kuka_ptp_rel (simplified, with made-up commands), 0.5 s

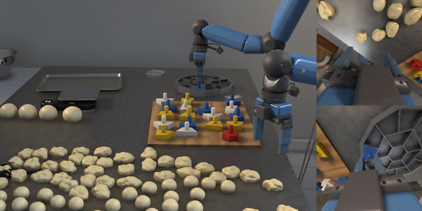R joints 57 15 88 0 -103 -22, 322 -595 77, 0 0 -100, -58 -82 0, 30. L joints -4 27 78 0 -105 4, 591 178 122, 0 0 -100, 0 -100 0, 94. Torso joints 721. Base. Camera 1429 1078 644, -45 -83 -33, -88 47 0

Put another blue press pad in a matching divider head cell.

R: PTP_REL {A1 -5.83, A2 -11.32, A3 16.19, A4 -0.06, A5 -4.68, A6 7.59}
